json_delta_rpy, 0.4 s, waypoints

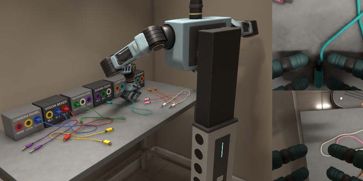R 333 -313 140, 0 0 -100, -26 97 0, 24, tips 19 -20 109, 19 20 109, -19 20 109, -19 -20 109. L 458 149 8, 0 0 -100, -17 99 0, 22, tips 19 19 109, 19 -19 109, -19 -19 109, -19 20 109. Base. Camera -919 946 641, 81 -49 -33, -53 -85 -4

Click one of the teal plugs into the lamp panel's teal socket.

{"right": {"position": {"x": -0.4, "y": 0.1, "z": 0.1}, "rotation": {"roll": -0.1, "pitch": 0.0, "yaw": 0.0}, "grip": 0.22, "thumb": {"thumb_x": 0.0, "thumb_y": -0.1, "thumb_z": 0.1}, "index": {"index_x": 0.0, "index_y": 0.2, "index_z": 0.1}, "middle": {"middle_x": 0.0, "middle_y": -0.2, "middle_z": -0.3}, "ring": {"ring_x": 0.0, "ring_y": 0.3, "ring_z": -0.4}}, "left": {"position": {"x": -0.5, "y": 0.6, "z": -17.5}, "rotation": {"roll": 0.0, "pitch": -0.4, "yaw": 0.0}, "grip": 0.06, "thumb": {"thumb_x": 0.0, "thumb_y": -8.9, "thumb_z": 0.0}, "index": {"index_x": 0.0, "index_y": 8.6, "index_z": -0.1}, "middle": {"middle_x": 0.0, "middle_y": 8.6, "middle_z": -0.1}, "ring": {"ring_x": 0.0, "ring_y": -6.8, "ring_z": 0.0}}}
